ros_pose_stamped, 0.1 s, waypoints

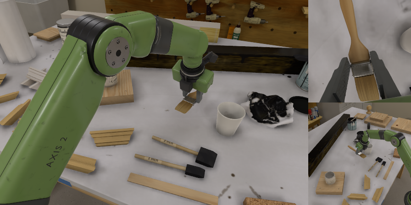R 562 -155 80, 35 -2 -94, -24 -97 -7, 39. Camera 11 -240 504, 72 29 -64, 37 -93 0
pose: {position: {x: 0.5615, y: -0.1548, z: 0.0800}, orientation: {x: -0.976, y: 0.126, z: -0.179, w: 0.012}}
gripper: {position: 0.0388}

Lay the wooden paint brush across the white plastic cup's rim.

pose: {position: {x: 0.5458, y: -0.1969, z: 0.1124}, orientation: {x: -0.976, y: 0.123, z: -0.177, w: 0.013}}
gripper: {position: 0.0296}
